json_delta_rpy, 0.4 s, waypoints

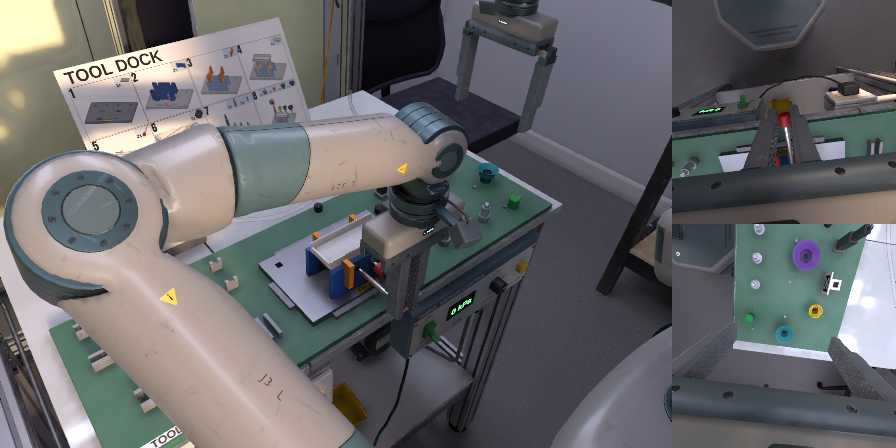R 554 -316 1050, 0 0 -100, 100 2 0, 128. L 387 30 929, 0 0 -100, -2 100 0, 17. Base. Camera 60 400 1485, 60 -46 -65, -60 -80 2

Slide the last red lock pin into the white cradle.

{"right": {"position": {"x": 0.0, "y": 0.0, "z": -0.1}}, "left": {"position": {"x": 13.3, "y": 0.5, "z": 0.4}, "rotation": {"roll": 0.0, "pitch": -0.1, "yaw": 0.0}, "grip": 0.00}, "base": {"forward": -0.1, "left": 0.1, "turn_left": 0.0}}
